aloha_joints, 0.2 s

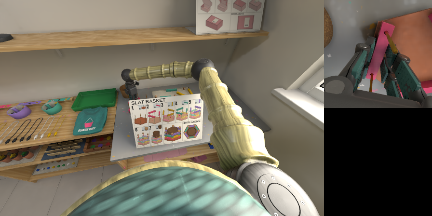R joints 93 25 75 84 -85 -77 -53, 835 -37 36, 0 0 -100, -94 -35 0, 22. Torso joints 589. Base. Head -20 47. Camera 125 -28 657, 64 -23 -73, -34 -94 0
[1.630, 0.442, 1.303, 1.466, -1.488, -1.339, -0.925, 0.20, 0.589, 0.000, 0.000, 0.000, -0.350, 0.820]

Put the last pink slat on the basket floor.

[1.630, 0.442, 1.304, 1.466, -1.488, -1.338, -0.925, 0.24, 0.589, 0.000, 0.000, 0.000, -0.349, 0.820]
